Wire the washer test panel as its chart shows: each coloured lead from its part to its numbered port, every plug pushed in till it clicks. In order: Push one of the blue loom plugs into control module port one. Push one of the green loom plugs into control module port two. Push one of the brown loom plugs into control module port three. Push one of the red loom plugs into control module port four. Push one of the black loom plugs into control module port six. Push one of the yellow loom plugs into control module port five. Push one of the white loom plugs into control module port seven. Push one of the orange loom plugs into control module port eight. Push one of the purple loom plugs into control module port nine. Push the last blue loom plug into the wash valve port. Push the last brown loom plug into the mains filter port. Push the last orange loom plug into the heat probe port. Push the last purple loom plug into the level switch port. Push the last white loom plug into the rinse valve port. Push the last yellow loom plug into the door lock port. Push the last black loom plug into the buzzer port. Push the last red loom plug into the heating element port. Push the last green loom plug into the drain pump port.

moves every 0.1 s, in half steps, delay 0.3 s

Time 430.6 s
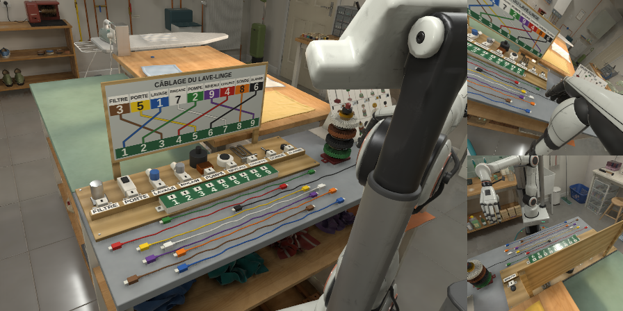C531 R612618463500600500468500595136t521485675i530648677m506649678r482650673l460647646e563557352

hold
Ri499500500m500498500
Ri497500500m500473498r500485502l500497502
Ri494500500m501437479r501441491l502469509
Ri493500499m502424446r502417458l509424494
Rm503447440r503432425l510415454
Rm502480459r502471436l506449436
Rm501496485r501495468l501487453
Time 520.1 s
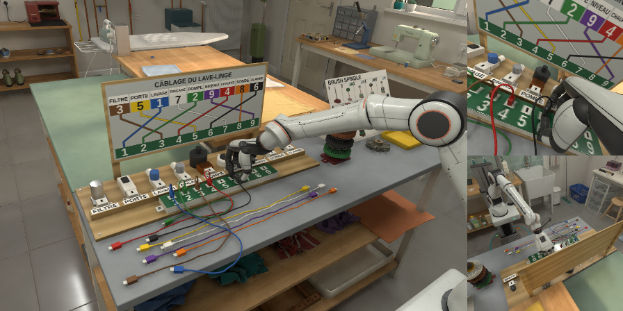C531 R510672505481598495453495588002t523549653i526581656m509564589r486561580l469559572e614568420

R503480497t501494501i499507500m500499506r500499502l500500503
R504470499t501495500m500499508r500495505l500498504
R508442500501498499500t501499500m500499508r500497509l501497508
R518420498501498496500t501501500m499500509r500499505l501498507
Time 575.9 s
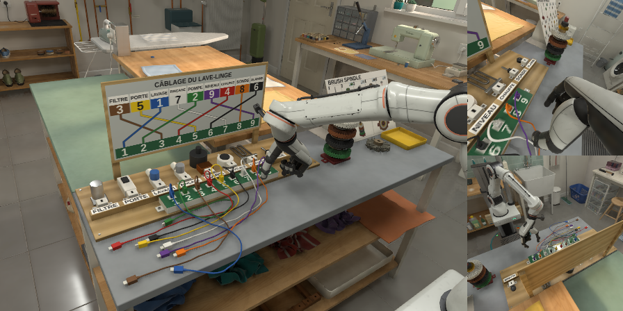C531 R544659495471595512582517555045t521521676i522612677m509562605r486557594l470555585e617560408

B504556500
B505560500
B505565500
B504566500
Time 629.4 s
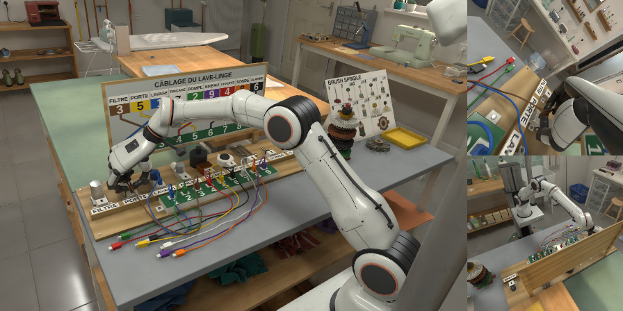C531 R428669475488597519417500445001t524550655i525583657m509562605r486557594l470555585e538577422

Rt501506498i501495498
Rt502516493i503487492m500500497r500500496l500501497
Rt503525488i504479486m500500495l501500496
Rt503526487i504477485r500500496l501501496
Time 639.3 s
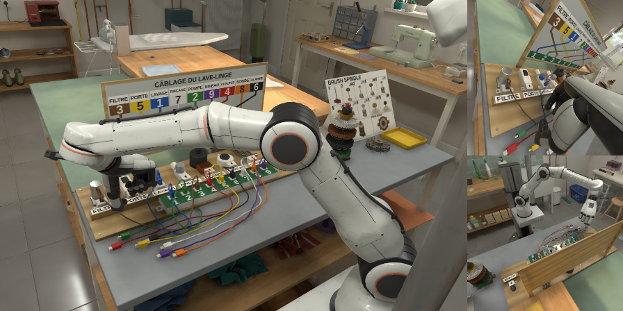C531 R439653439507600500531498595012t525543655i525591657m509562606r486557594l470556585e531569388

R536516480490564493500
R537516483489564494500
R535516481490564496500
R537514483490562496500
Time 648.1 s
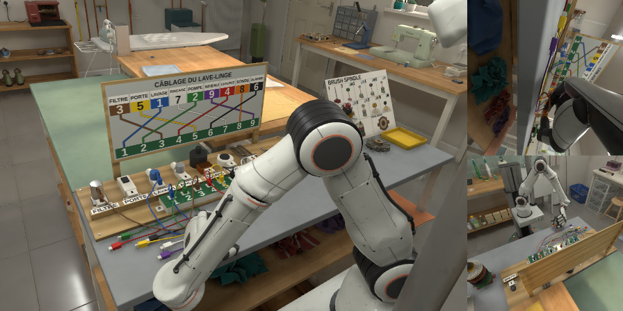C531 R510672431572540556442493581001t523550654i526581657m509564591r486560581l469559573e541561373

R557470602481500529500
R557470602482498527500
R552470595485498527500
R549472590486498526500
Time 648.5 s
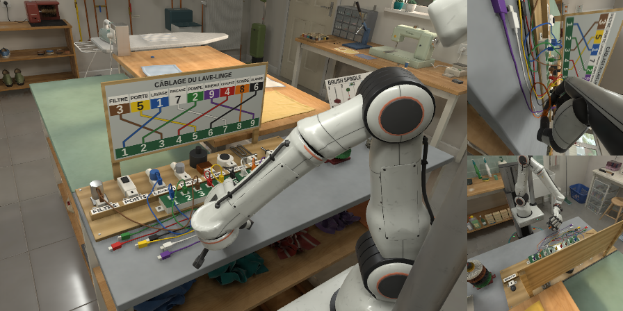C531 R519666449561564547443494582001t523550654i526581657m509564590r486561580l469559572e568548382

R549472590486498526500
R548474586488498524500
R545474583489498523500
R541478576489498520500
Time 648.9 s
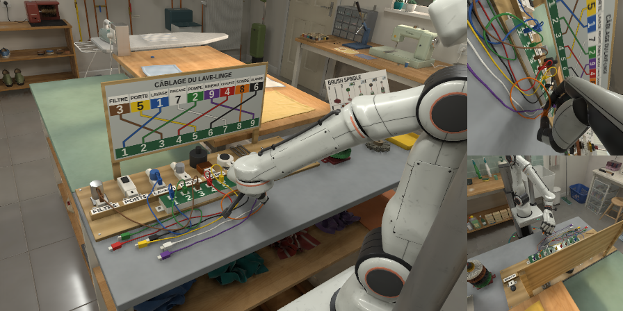C531 R529661469546581537444495582001t523550654i526581657m510564589r486561580l469559572e591545379

R538480567490498519500
R533480560492500517500
R528484549493500513500
R522488541493500510500
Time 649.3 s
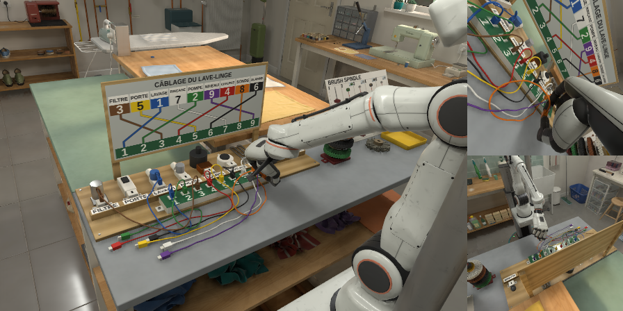C531 R537657484534590528444495582001t523550654i526581657m510564589r486561580l469559572e595545374

R522488538494500511500
R523486539494500511500
R522488538493500510500
R519490541494500511500
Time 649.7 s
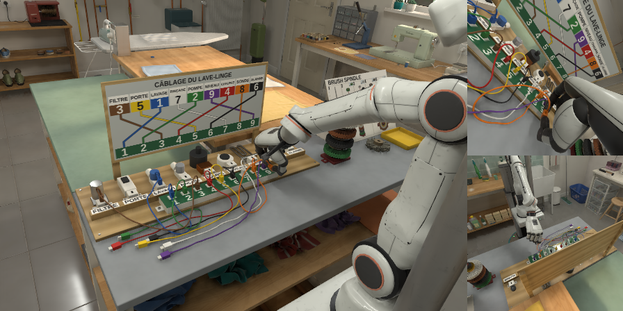C531 R542654496523595521444495583001t523550654i526581657m510564589r486561580l469559572e593545376

R520490542494500511500
R520490542494498511500
R520490542494498511500
R522492555492500514500
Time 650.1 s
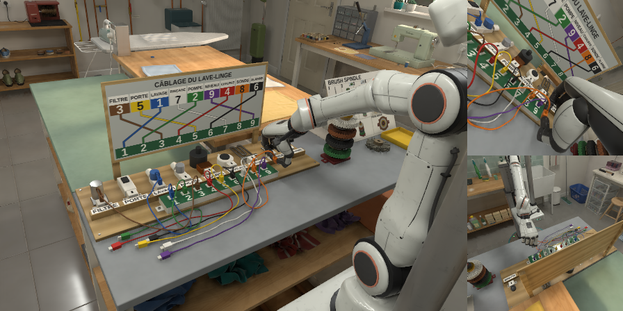C531 R547652505515598516445494583001t523550654i526581657m510564589r486561580l469559572e590545381

R524496579488500521500
R527502601483500526500
R530504610482500527500
R527506607485500527500
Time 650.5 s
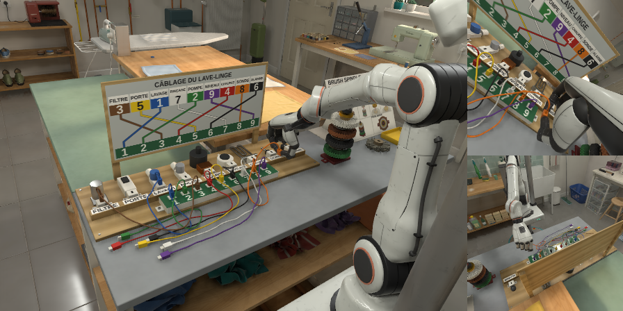C531 R550651514507599511445494583001t523550654i526581657m510564589r486561580l469559572e589546390

R520512600488500524500
R511522589490500519500
R492536568494500511500
R482542544500502506500
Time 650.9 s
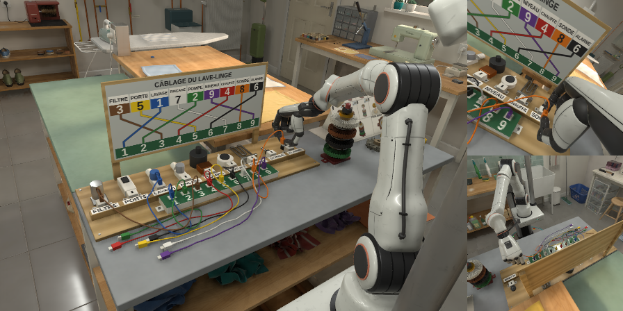C531 R555652536488599498445495584001t523550654i526581657m510564589r486561580l469559572e589553416

R485526519
R494506503
hold
Rt505521489i504480488m500501499r500501498l500501499
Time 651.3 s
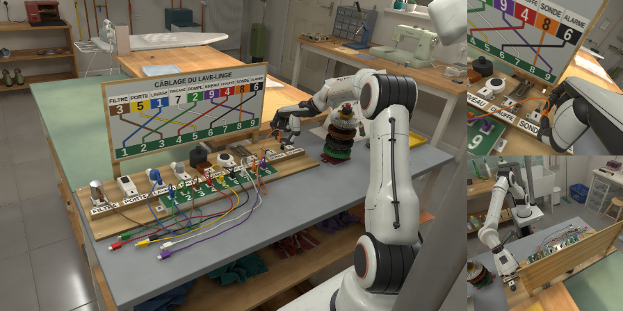C531 R554660552478597491445496584001t523550654i526581657m510564589r486561580l469559572e591565435

Rt504517492i503484491m500501497r500501497l500501498
Rt503513495i502488494
Rt503512495m500500499r500500499
Rm500500501r500500501l501500501
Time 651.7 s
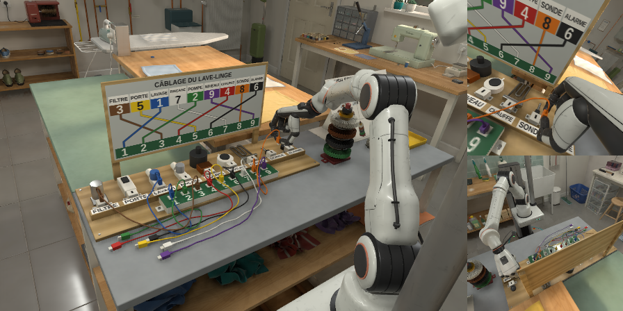C531 R554660553478597492446494584001t523550654i526581657m510564589r486561580l469559572e590565435

hold
hold
R489512500497502500500
R479528502497506500500
R477536503497508500500t503514494m500499501
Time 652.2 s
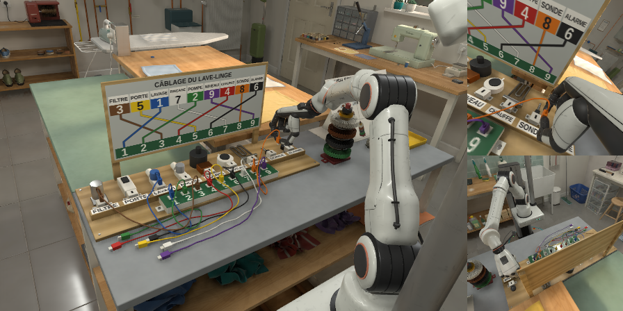C531 R554660553478597493446494584002t523549655i526581657m510565588r486562579l469560571e590565435

R480530503
R487522502500504500500t503516493i503485492
R496516501t503512495i502488494
R499510501
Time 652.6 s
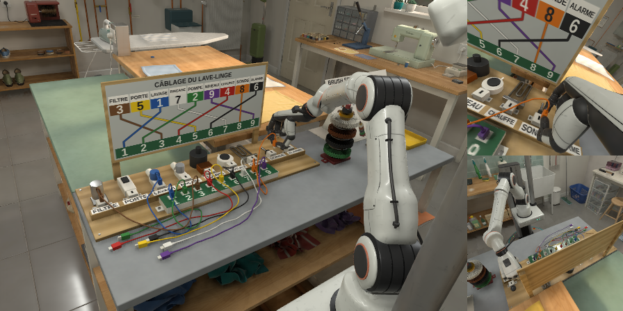C531 R550665553478597491449496586002t523549655i526581657m510564588r486562579l469560571e589566437

R499506501
R499506499
R500510497
R499514496t503515494i503486493
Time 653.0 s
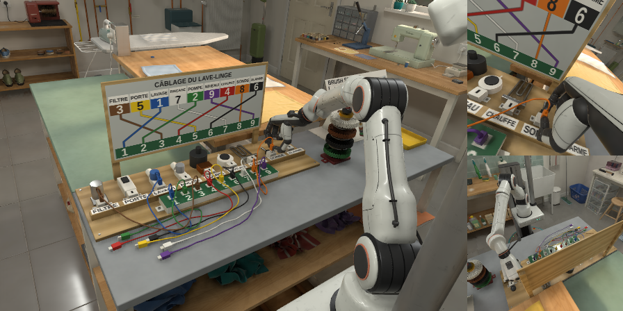C531 R549670554478597491451497587002t523549655i526581657m510564589r486562579l469560571e588568439

R499516496t503517492i503484491
R499514496t504520491i504482490
R499512496t504522490i504480489
Rt504524488i504478487
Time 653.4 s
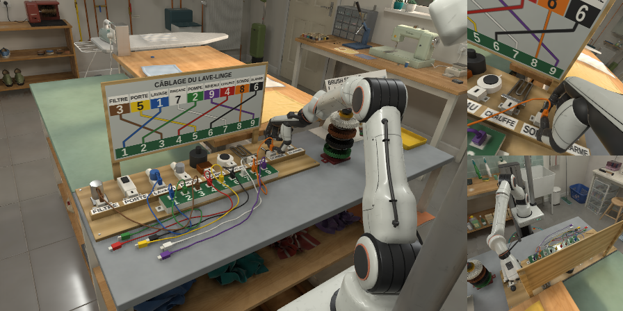C531 R549671555478597492451496587002t523549654i526581656m510564589r486562579l469560571e588568439

Rt504525488i502477486
hold
hold
R500508497499504501500
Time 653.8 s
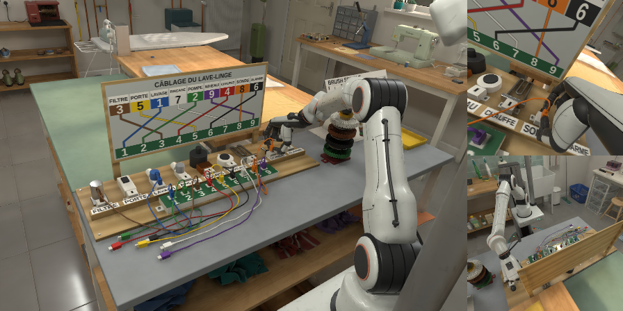C531 R549671555477597492451496587001t523550654i528581656m510564589r486562579l469560571e588568439

R501506496499508504500
R501510496500506503500
R500516497
R499520496
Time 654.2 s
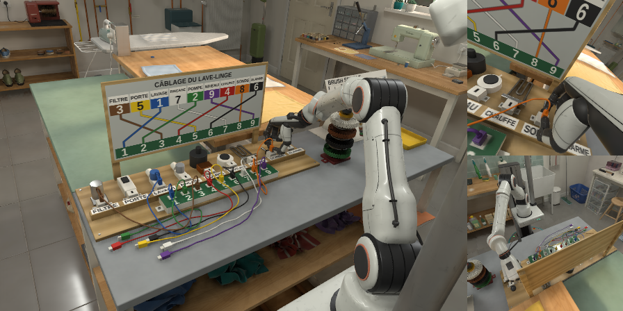C531 R548671554477597492452496588001t522550654i526581657m510564589r486562579l469560571e588568439

R499526496
R499530496
R499526496
hold
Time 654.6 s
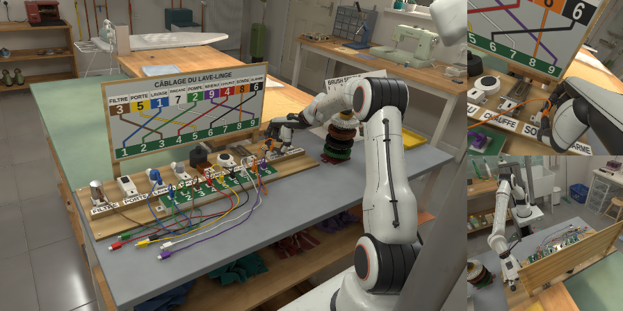C531 R548671554475597493454495589001t522550654i526581657m510564589r486562579l469560571e588568439

hold
R499526496
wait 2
R499510496t503513495i502487494
R497498497t499500500i500499500
R497494497t500499500i500501500
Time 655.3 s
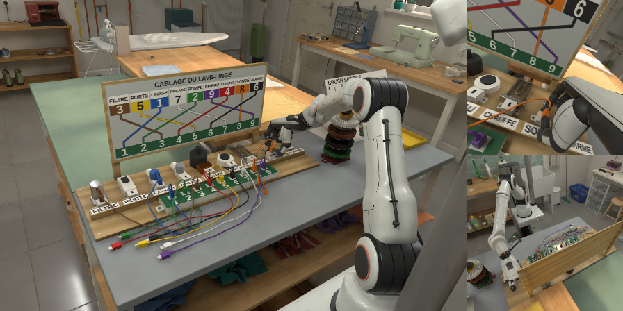C531 R548673554475597493454495589002t522549654i526581656m510564589r486562579l469560571e588568439

R497492497t500498500i500502500
R500488497t501498500i500502500
R500486497500500500500t501498499i500502499
R500482497t501494500i499508500m500499506r500498505l501498505
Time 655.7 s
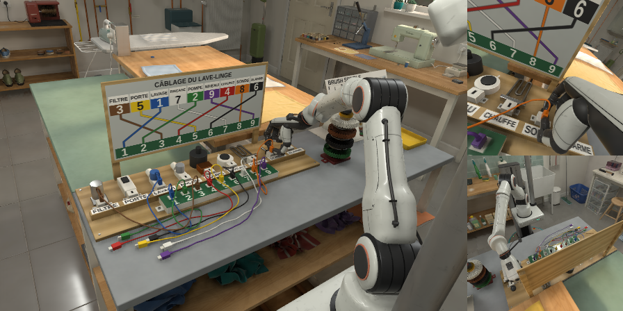C531 R548672554476597492454496589003t521548654i526581657m510564589r486562579l469560571e588568439

R500472497t502496500m500499508l500498504
R500434497t502498501m499499508r500497509l500498506
R500402492500504500500m499500509r500499506l502496505
R492414462499518499500m500500508r499501505l502497505
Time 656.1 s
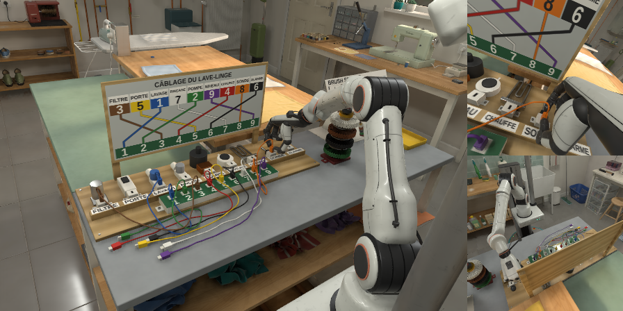C531 R548670554475597492454496589009t522544654i526586656m510563590r486561580l469559573e588567438

R483454428497532497500m500500506r500500503l501498504
R479486418497534497500r500500503
R479496421499534499500l500500502
R482504427496532499500r500499502l500501502
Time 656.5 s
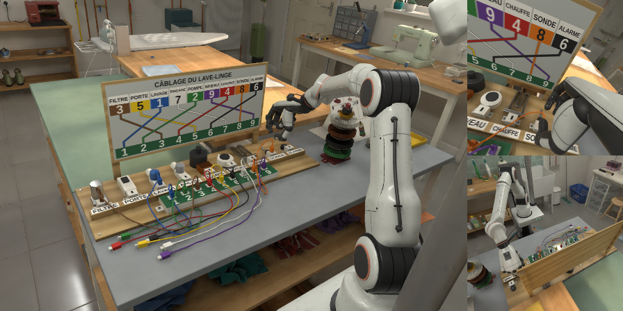C531 R547652549475597494463496593013t524542655i525591657m509562603r486559590l470555581e588560429

R484504434496528499500
R486504442497524497500r500499501
R488502446497522497500r500499501
R487502448497522497500
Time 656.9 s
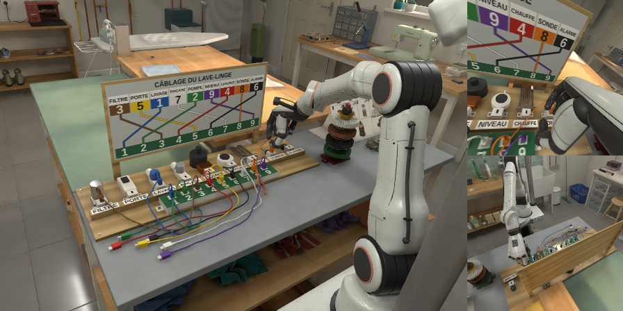C531 R543652535474597499485497599013t524542655i525591657m509562605r486558592l470555583e586551410

R488502449497522497500
R488504449497524497500
R487504448497524497500
R487502448497524497500
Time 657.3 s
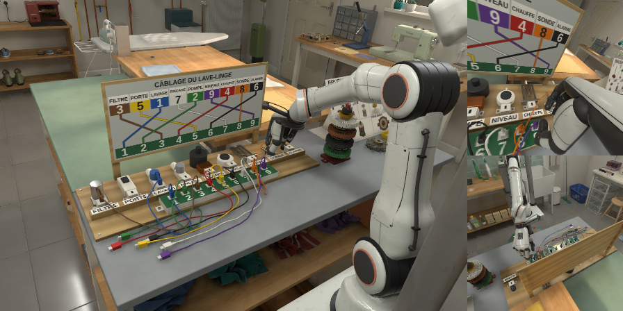C531 R540652523474597503504498600013t524542655i525591657m509562605r486557594l469555584e586547398

R487502445497524497500
R479504432496530499500
R471506418494538497500
R461508411493546496500
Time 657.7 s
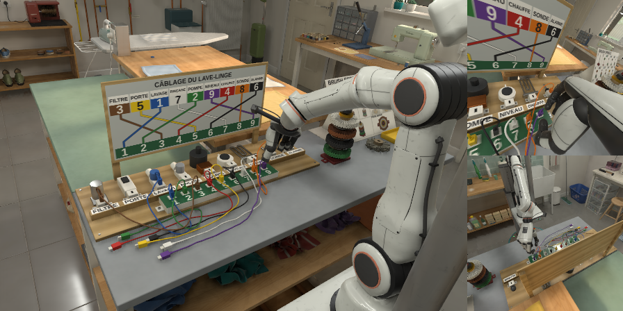C531 R537652512476597506522499598013t524542655i525591657m509562605r486557594l469555584e587546389

R446510412489554494500
R437512413484558493500
R431514413483558492500
R429516412482558493500
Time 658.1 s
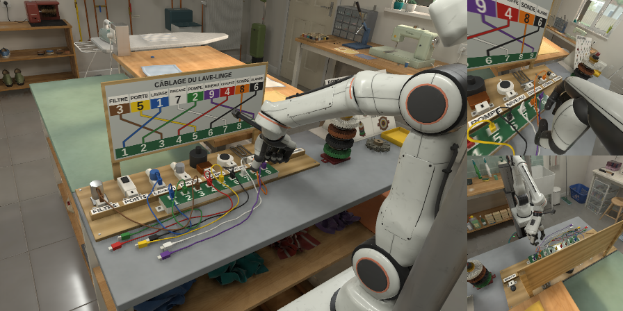C531 R531653496479597510548501587013t524542655i525591657m509562605r486557594l469555584e588545383

R427516412480560495500
R425516411482560496500
R428516410480558497500
R428516410480560500500
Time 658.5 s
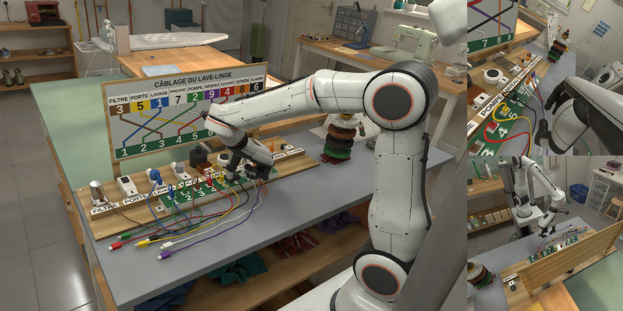C531 R515656475489599509586505551013t524542655i525591657m509562605r486557594l469555584e575547391

R431514413482560504500
R429514412480560509500
R428512410482560510500
R431512413482560510500
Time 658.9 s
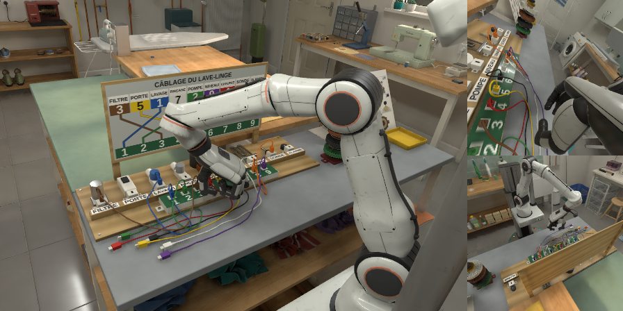C531 R499659455493600502600507507013t524542655i525591657m509562605r486557594l469555584e557554398

R432514412480560512500
R435518417480558514500
R444528429478552520500
R451538433473548527500
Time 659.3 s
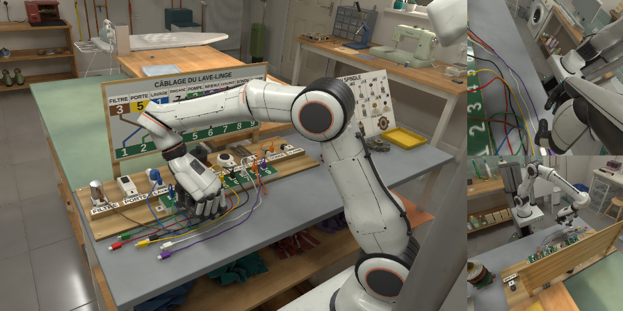C531 R483662436487599496591511460013t524542655i525591657m509562605r486557594l469555584e547560401

R458546443471542533500
R467540454475534531500
R483520478483520520500
R497502494
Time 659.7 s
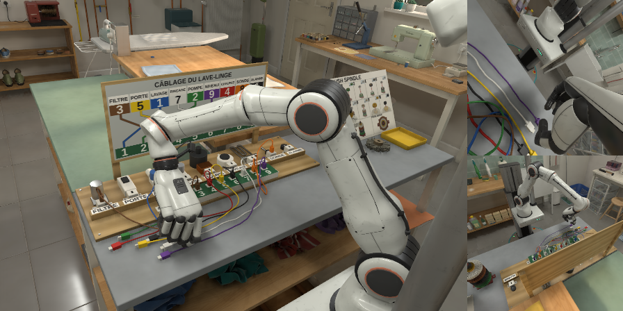C531 R470669420471595490568512427013t524542655i525591657m509562605r486557594l469555584e545561402

hold
hold
hold
hold
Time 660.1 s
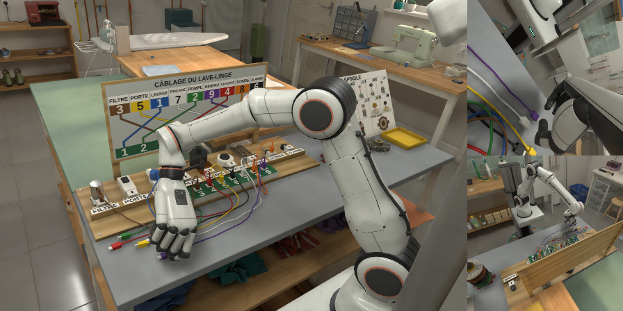C531 R465673416460590485556512418013t524542655i525591657m509562605r486557594l469555584e548560403

hold
R506500500
hold
hold
hold
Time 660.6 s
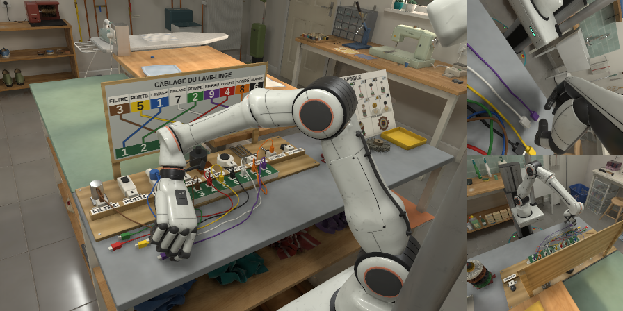C531 R465673416459590485557512418013t524542655i525591657m509562605r486557594l469555584e548560404

R496514496500502500500
R489530492500504500500
R490534493500504500500
R500524497t500503500i500497500
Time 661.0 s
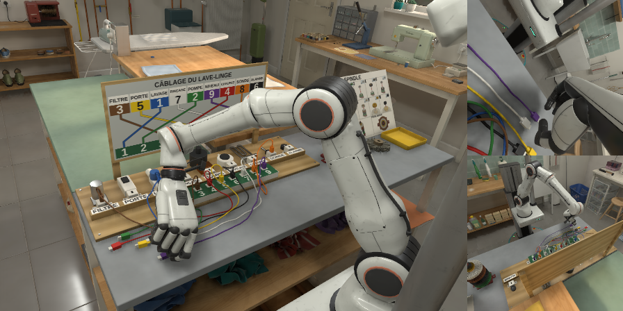C531 R465673416459590485556512418013t524542655i525591657m509562605r486557594l469555584e548560404

R513514496t500505500i500495500
R520504494i500495500
R521500490t500498500i500495500
R517500488i500495500
